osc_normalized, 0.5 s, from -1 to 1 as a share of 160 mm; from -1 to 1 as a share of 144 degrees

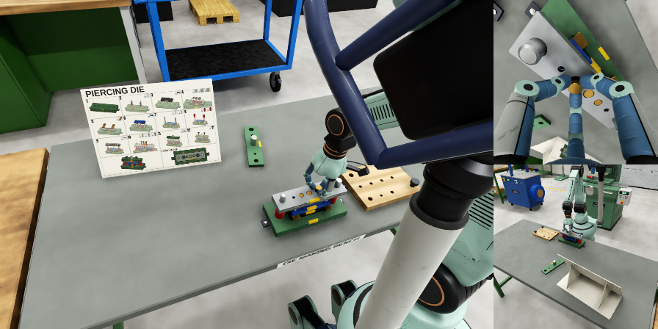R 292 61 118, 2 3 -100, -31 95 2, 14, tips 0 -15 146, 12 7 146, -14 8 146. Base. Camera -116 460 759, 64 -25 -73, -34 -94 3

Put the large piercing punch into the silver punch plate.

[0.000, 0.000, 0.000, 0.000, 0.000, 0.000, 0.74, 0.000, -0.066, 0.019, 0.077, 0.053, 0.032, -0.084, 0.053, 0.033, 0.000, 0.000, 0.000]
